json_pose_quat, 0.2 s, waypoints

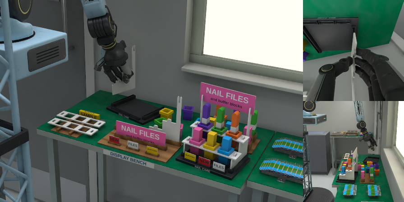R 719 78 906, 47 -4 -88, 22 97 8, 0, tips 0 -12 175, 30 10 178, 0 10 178, -30 10 178. Camera -756 -957 1605, 78 48 -41, 53 -85 2
{"arm": {"position": [0.719, 0.078, 0.906], "rotation": [0.245, 0.115, 0.963, 0.011], "gripper": 0.000, "thumb": [0.000, -0.012, 0.175], "index": [0.030, 0.010, 0.178], "middle": [0.000, 0.010, 0.178], "ring": [-0.030, 0.010, 0.178]}}

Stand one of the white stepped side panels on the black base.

{"arm": {"position": [0.723, 0.082, 0.889], "rotation": [0.246, 0.078, 0.966, 0.025], "thumb": [0.000, 0.014, 0.161], "index": [0.030, -0.004, 0.172], "middle": [0.000, -0.003, 0.171], "ring": [-0.030, -0.003, 0.171]}}
